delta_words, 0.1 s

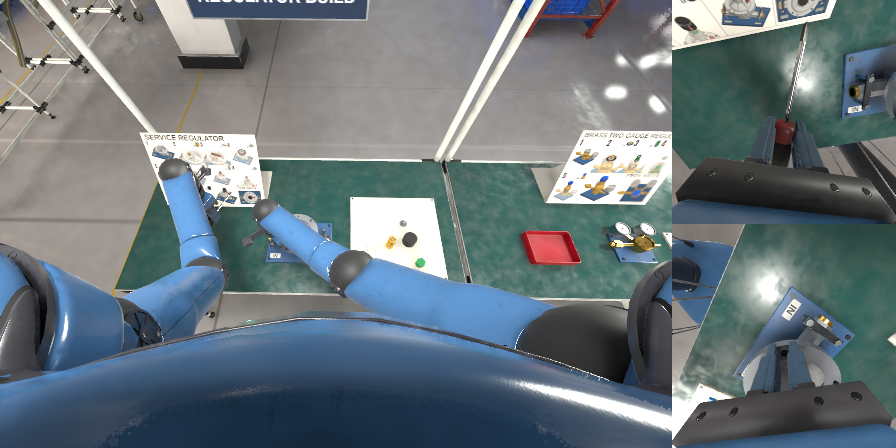R -190 840 347, 0 100 0, -70 0 72, 16. L -424 777 420, 2 100 -6, 93 -4 -37, 27. Base. Camera 942, 0 89 45, 100 0 0

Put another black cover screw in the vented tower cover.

R up 1 tipaway 0 open 7 L up 1 close 27 B500500500
